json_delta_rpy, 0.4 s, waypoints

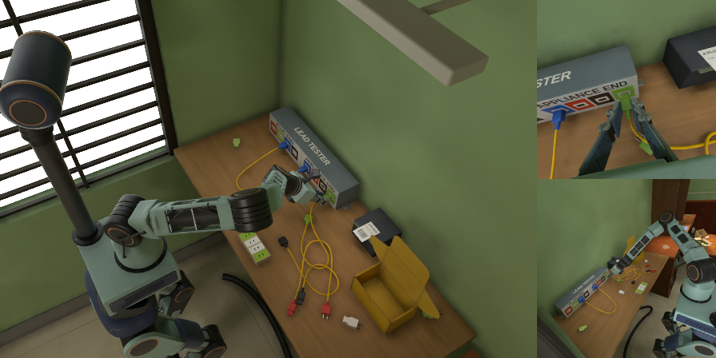R 656 -46 63, 67 -4 -74, -4 -100 1, 21. Base. Camera -63 -806 1378, 35 54 -76, 85 -53 1

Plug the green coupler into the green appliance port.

{"arm": {"position": {"x": 9.4, "y": -1.5, "z": 0.0}, "rotation": {"roll": -0.2, "pitch": -0.5, "yaw": 0.0}, "grip": 0.00}}
